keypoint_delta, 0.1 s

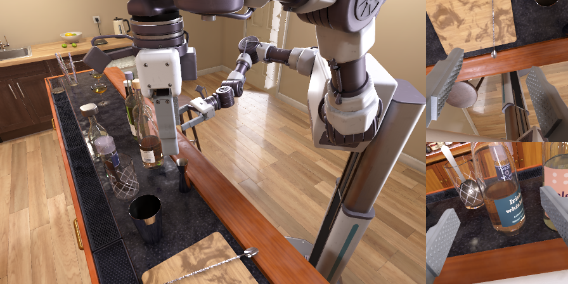R -145 496 830, -83 17 -54, -55 0 84, 96. L -69 222 330, 0 100 -1, -8 1 100, 73. Camera 647, -1 59 81, 100 2 0

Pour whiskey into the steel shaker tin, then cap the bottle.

R500500500 L501499500
